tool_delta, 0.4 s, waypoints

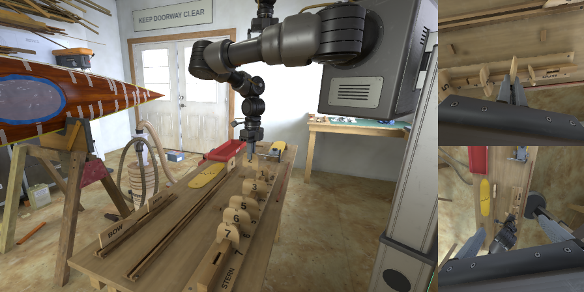R 193 -146 1013, 0 100 0, 100 0 -5, 110. L 138 294 867, 0 100 0, 69 0 72, 6. Base. Camera 455, 0 28 96, 100 0 0

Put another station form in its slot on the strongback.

R500500501500500499500 L455503544501500458494 B500500501
